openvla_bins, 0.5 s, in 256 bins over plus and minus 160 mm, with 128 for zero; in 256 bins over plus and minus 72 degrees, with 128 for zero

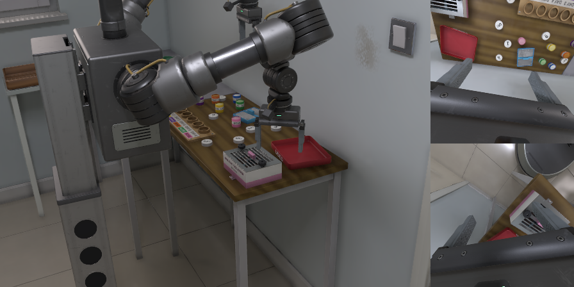R 187 7 1459, 5 90 44, -96 -7 26, 110. L 120 -362 1776, 5 90 43, -34 -39 86, 110. Base. Camera 1592, -5 -90 -43

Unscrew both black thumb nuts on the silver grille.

128 141 129 129 151 139 255 128 128 128 128 128 128 255 128 128 128
